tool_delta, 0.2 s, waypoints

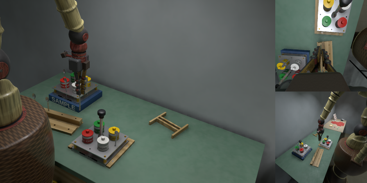R -222 683 1157, -1 100 1, -39 0 -92, 3. Base. Camera 896, 4 50 87, 100 -8 0

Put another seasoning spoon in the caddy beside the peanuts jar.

R554499489499501503497 B500500500
